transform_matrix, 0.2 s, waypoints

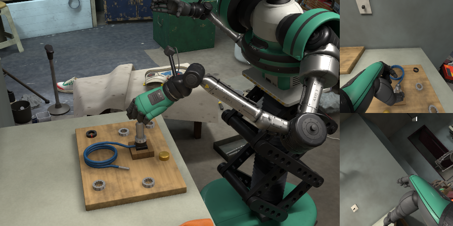R 267 -433 1094, 77 63 0, 59 -72 36, 96, tips 15 -12 123, 21 106 124, 4 106 125, -13 107 122, -28 104 102. L 581 102 965, 3 -57 -82, -100 -9 3, 28, tips 15 -17 124, 15 -76 126, 7 -44 72, -10 -41 62, -22 -40 56. Base. Camera 920 1068 1583, -35 -78 -52, -91 41 0
right matrix: -0.223 0.594 0.773 0.267 0.276 -0.722 0.634 -0.433 0.935 0.355 -0.003 1.094; gripper: 0.096; thumb: 0.015 -0.012 0.123; index: 0.021 0.106 0.124; middle: 0.004 0.106 0.125; ring: -0.013 0.107 0.122; little: -0.028 0.104 0.102
left matrix: 0.086 -0.996 0.030 0.581 -0.814 -0.088 -0.575 0.102 0.575 0.025 -0.818 0.965; gripper: 0.028; thumb: 0.015 -0.017 0.124; index: 0.015 -0.076 0.126; middle: 0.007 -0.044 0.072; ring: -0.010 -0.041 0.062; little: -0.022 -0.040 0.056
base: 0.000 0.000 0.000

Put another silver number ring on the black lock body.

right matrix: -0.223 0.594 0.773 0.266 0.276 -0.722 0.634 -0.433 0.935 0.355 -0.003 1.094
left matrix: 0.418 -0.861 0.290 0.530 -0.695 -0.509 -0.508 0.036 0.585 0.011 -0.811 0.947; gripper: 0.029; thumb: 0.015 -0.016 0.124; index: 0.015 -0.077 0.126; middle: 0.007 -0.044 0.073; ring: -0.010 -0.041 0.064; little: -0.021 -0.040 0.059
base: 0.000 -0.001 0.000
